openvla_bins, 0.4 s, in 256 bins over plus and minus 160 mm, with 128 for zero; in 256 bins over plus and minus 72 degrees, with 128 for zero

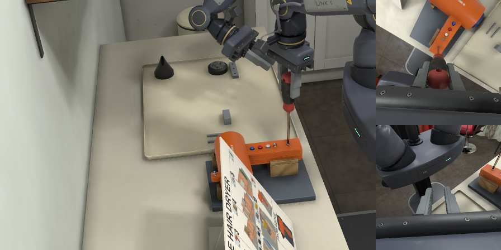R 219 -169 1705, 79 58 -18, -54 53 -65, 22. L 236 -84 1459, 8 81 58, -52 -46 72, 31. Base. Camera 1810, -9 -81 -58

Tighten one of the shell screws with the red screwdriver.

128 128 128 128 128 128 51 128 128 128 131 162 152 0 128 128 128
